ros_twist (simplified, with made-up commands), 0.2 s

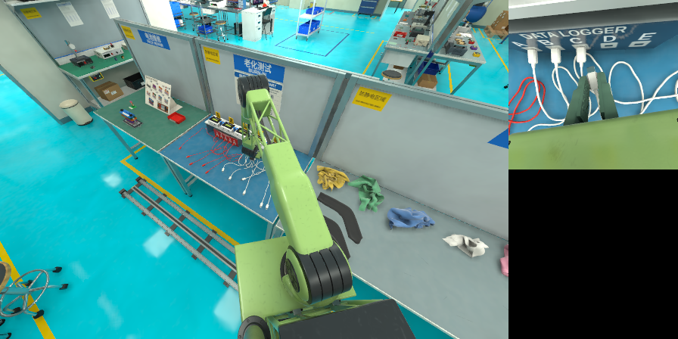R 930 9 53, 43 -25 -86, -51 -86 0, 15. Base. Head -10 52. Camera 14 182 1088, 61 -11 -79, -17 -99 0

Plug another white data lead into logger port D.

twist: {linear: {x: 0.001, y: -0.109, z: -0.068}, angular: {x: 0.04, y: 0.03, z: -0.70}}
gripper: {position: 0.000}
cmd_vel: {linear: {x: 0.000, y: 0.000}, angular: {z: 0.00}}
head: {pan: 0.00, tilt: 0.00}
